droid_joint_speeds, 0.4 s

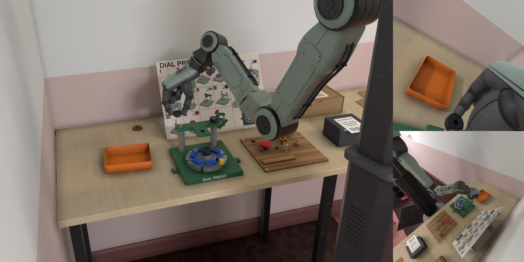R joints -2 23 101 30 -98 -45, 650 131 953, 1 0 -100, 53 85 1, 11, tips 19 36 148, 21 78 149, 8 54 76, -13 52 67. Torso joints 678. Base. Camera -532 768 1588, 76 -46 -47, -52 -85 -1

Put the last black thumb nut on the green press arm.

[0.04, -0.04, 0.07, 0.06, -0.07, -0.06, 1.00, 0.000, 0.000, 0.000, 0.000, 0.000, 0.000, 0.000, 0.000, 0.000, 0.000, 0.000, 0.000, 0.000, 0.000, 0.000, 0.000]
